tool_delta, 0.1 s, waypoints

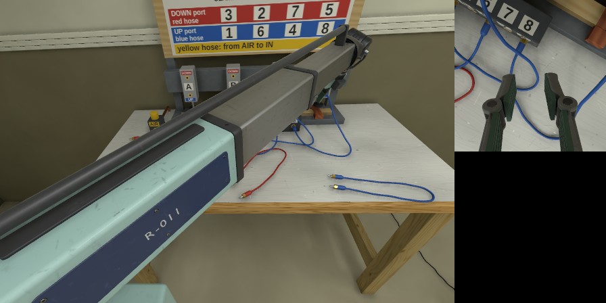R 323 374 773, -19 91 36, 87 -1 49, 32. Base. Camera 563, -3 62 78, 100 5 0

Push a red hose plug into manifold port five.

R448373515524496443500 B500500500
